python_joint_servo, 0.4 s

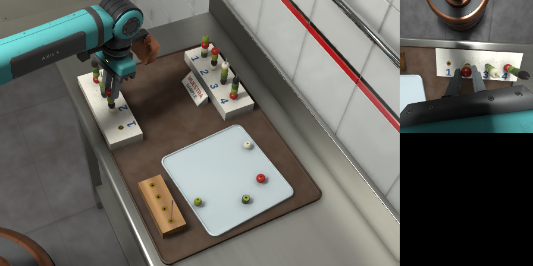R joints 2 -2 97 0 97 -2, 592 -23 121, -21 0 -98, 0 100 0, 22. Camera 109 -810 1132, 44 42 -79, 74 -67 5
arm.servo_j([0.040, -0.033, 1.692, -0.008, 1.693, -0.042])
arm.gripper.move(0.022)

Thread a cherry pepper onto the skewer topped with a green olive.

arm.servo_j([0.040, -0.033, 1.698, -0.008, 1.688, -0.042])
arm.gripper.move(0.032)
